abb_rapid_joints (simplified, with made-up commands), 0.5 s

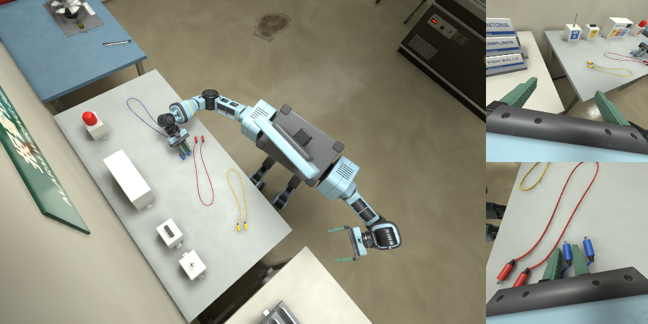R joints 23 72 26 95 -59 98 -79, 407 -468 837, 7 72 -69, 100 -9 1, 21. L joints 39 70 50 124 114 -87 172, 399 383 1055, 60 -60 -53, -70 -71 0, 110. Torso joints 268. Base. Camera 861 48 2186, -41 -16 -90, -61 78 13
T_ROB_R: MoveAbsJ [23.3,72.2,26.5,94.9,-59.4,98.1,-78.6], v10, fine, tool0;
T_ROB_R: g_MoveTo 21.1;
T_ROB_L: MoveAbsJ [38.5,69.8,49.8,123.9,114.2,-87.4,172.3], v10, fine, tool0;
T_ROB_L: g_MoveTo 110.0;
Set_torso [267.9];
Set_base [0.0,0.0,0.0];

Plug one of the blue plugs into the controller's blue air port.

T_ROB_R: MoveAbsJ [23.7,73.2,27.4,95.1,-58.3,98.9,-77.3], v10, fine, tool0;
T_ROB_R: g_MoveTo 0.1;
Set_base [-0.2,-0.1,0.0];
